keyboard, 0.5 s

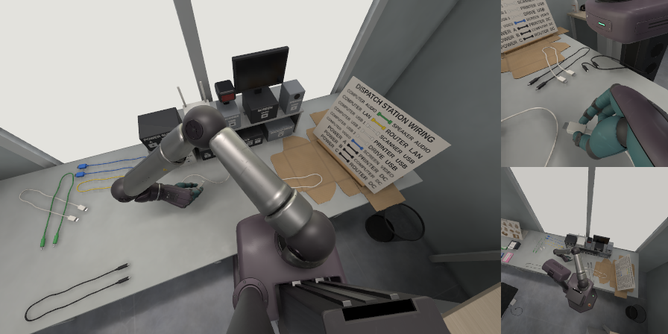R -208 668 280, 35 75 57, 85 0 -52, 3, tips 16 35 124, 15 60 125, 7 45 63, -10 43 56, -22 42 51. Base. Head -6 61. Camera 752, 0 87 49, 100 0 0

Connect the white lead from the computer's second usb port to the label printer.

> a62 f5 w25 q31 x3
